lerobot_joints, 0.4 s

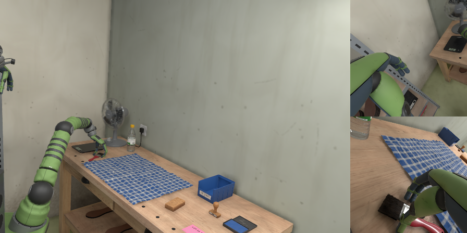R joints -10 42 -33 61 -32 86 107, 676 -493 16, 2 4 -100, -46 -89 -4, 55, tips 15 5 146, 23 76 144, 6 76 144. L joints -90 28 -60 34 -12 109 24, 361 20 508, 0 0 -100, -100 0 0, 118, tips 15 27 141, 23 -110 144, 6 -110 144. Torso joints 216. Camera -1447 -579 816, 95 -21 -21, -19 -98 10
{"right_j1.pos": -10.1, "right_j2.pos": 42.0, "right_j3.pos": -33.4, "right_j4.pos": 61.1, "right_j5.pos": -31.6, "right_j6.pos": 85.6, "right_j7.pos": 107.5, "right_grip.pos": 47, "right_thumb_x.pos": 14.7, "right_thumb_y.pos": 5.4, "right_thumb_z.pos": 145.8, "right_index_x.pos": 23.2, "right_index_y.pos": 75.8, "right_index_z.pos": 143.6, "right_middle_x.pos": 6.1, "right_middle_y.pos": 75.7, "right_middle_z.pos": 143.8, "left_j1.pos": -89.5, "left_j2.pos": 27.6, "left_j3.pos": -60.4, "left_j4.pos": 34.3, "left_j5.pos": -12.4, "left_j6.pos": 109.1, "left_j7.pos": 23.7, "left_grip.pos": 100, "left_thumb_x.pos": 15.1, "left_thumb_y.pos": 27.5, "left_thumb_z.pos": 140.9, "left_index_x.pos": 23.1, "left_index_y.pos": -110.2, "left_index_z.pos": 143.8, "left_middle_x.pos": 6.1, "left_middle_y.pos": -110.3, "left_middle_z.pos": 143.7, "t1.pos": 216.2}

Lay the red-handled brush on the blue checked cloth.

{"right_j1.pos": -10.0, "right_j2.pos": 42.1, "right_j3.pos": -33.3, "right_j4.pos": 61.2, "right_j5.pos": -31.4, "right_j6.pos": 85.5, "right_j7.pos": 107.4, "right_grip.pos": 32, "right_thumb_x.pos": 14.8, "right_thumb_y.pos": 14.1, "right_thumb_z.pos": 146.0, "right_index_x.pos": 23.3, "right_index_y.pos": 67.8, "right_index_z.pos": 143.5, "right_middle_x.pos": 6.1, "right_middle_y.pos": 66.8, "right_middle_z.pos": 143.8, "left_j1.pos": -89.4, "left_j2.pos": 27.7, "left_j3.pos": -60.4, "left_j4.pos": 34.1, "left_j5.pos": -12.4, "left_j6.pos": 109.1, "left_j7.pos": 23.7, "left_grip.pos": 100, "left_thumb_x.pos": 15.1, "left_thumb_y.pos": 27.5, "left_thumb_z.pos": 140.9, "left_index_x.pos": 23.1, "left_index_y.pos": -110.2, "left_index_z.pos": 143.8, "left_middle_x.pos": 6.1, "left_middle_y.pos": -110.3, "left_middle_z.pos": 143.7, "t1.pos": 216.0}
